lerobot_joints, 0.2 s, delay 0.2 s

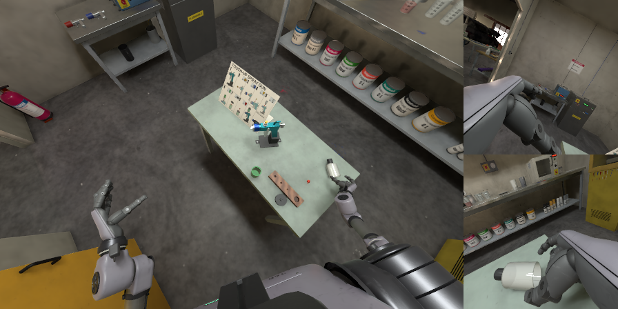R joints -29 35 51 -68 -24 -144, 209 -676 65, 73 -18 -67, -34 -93 -12, 49, tips 15 3 124, 24 90 126, 5 43 75, -11 40 66, -27 38 59. L joints -40 23 139 -36 -25 121, 383 286 452, 78 -52 -36, -61 -76 -22, 96, tips 15 12 123, 26 -105 124, 5 -106 125, -16 -106 122, -40 -102 103. Torso joints 711. Base. Head -18 69. Camera 213 -17 958, 34 -11 -93, -31 -95 0
{"right_j1.pos": -29.1, "right_j2.pos": 35.3, "right_j3.pos": 51.3, "right_j4.pos": -68.3, "right_j5.pos": -23.7, "right_j6.pos": -144.3, "right_grip.pos": 51, "right_thumb_x.pos": 15.1, "right_thumb_y.pos": 3.1, "right_thumb_z.pos": 124.4, "right_index_x.pos": 24.4, "right_index_y.pos": 89.8, "right_index_z.pos": 125.7, "right_middle_x.pos": 5.0, "right_middle_y.pos": 43.5, "right_middle_z.pos": 74.8, "right_ring_x.pos": -11.3, "right_ring_y.pos": 39.6, "right_ring_z.pos": 66.3, "right_little_x.pos": -27.0, "right_little_y.pos": 37.5, "right_little_z.pos": 59.1, "left_j1.pos": -39.8, "left_j2.pos": 23.3, "left_j3.pos": 138.6, "left_j4.pos": -35.7, "left_j5.pos": -25.0, "left_j6.pos": 120.9, "left_grip.pos": 100, "left_thumb_x.pos": 15.0, "left_thumb_y.pos": 12.0, "left_thumb_z.pos": 123.1, "left_index_x.pos": 25.9, "left_index_y.pos": -105.4, "left_index_z.pos": 124.4, "left_middle_x.pos": 5.0, "left_middle_y.pos": -106.2, "left_middle_z.pos": 125.3, "left_ring_x.pos": -16.1, "left_ring_y.pos": -106.3, "left_ring_z.pos": 121.7, "left_little_x.pos": -39.7, "left_little_y.pos": -102.0, "left_little_z.pos": 103.2, "t1.pos": 710.7, "forward.pos": 0.0, "left.pos": 0.0, "turn_left.pos": 0.0, "pan.pos": -17.9, "tilt.pos": 68.8}

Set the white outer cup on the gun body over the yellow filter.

{"right_j1.pos": -27.7, "right_j2.pos": 35.3, "right_j3.pos": 48.9, "right_j4.pos": -70.3, "right_j5.pos": -23.0, "right_j6.pos": -147.5, "right_grip.pos": 50, "right_thumb_x.pos": 15.2, "right_thumb_y.pos": 3.0, "right_thumb_z.pos": 124.5, "right_index_x.pos": 24.5, "right_index_y.pos": 89.6, "right_index_z.pos": 125.7, "right_middle_x.pos": 5.0, "right_middle_y.pos": 43.5, "right_middle_z.pos": 74.0, "right_ring_x.pos": -11.3, "right_ring_y.pos": 39.5, "right_ring_z.pos": 66.3, "right_little_x.pos": -27.1, "right_little_y.pos": 37.5, "right_little_z.pos": 59.5, "left_j1.pos": -39.8, "left_j2.pos": 23.3, "left_j3.pos": 138.6, "left_j4.pos": -35.7, "left_j5.pos": -25.0, "left_j6.pos": 121.0, "left_grip.pos": 100, "left_thumb_x.pos": 15.0, "left_thumb_y.pos": 11.9, "left_thumb_z.pos": 123.1, "left_index_x.pos": 25.9, "left_index_y.pos": -105.4, "left_index_z.pos": 124.4, "left_middle_x.pos": 5.0, "left_middle_y.pos": -106.2, "left_middle_z.pos": 125.3, "left_ring_x.pos": -16.1, "left_ring_y.pos": -106.3, "left_ring_z.pos": 121.7, "left_little_x.pos": -39.7, "left_little_y.pos": -102.0, "left_little_z.pos": 103.2, "t1.pos": 710.7, "forward.pos": 0.2, "left.pos": 0.1, "turn_left.pos": 0.0, "pan.pos": -17.8, "tilt.pos": 68.8}
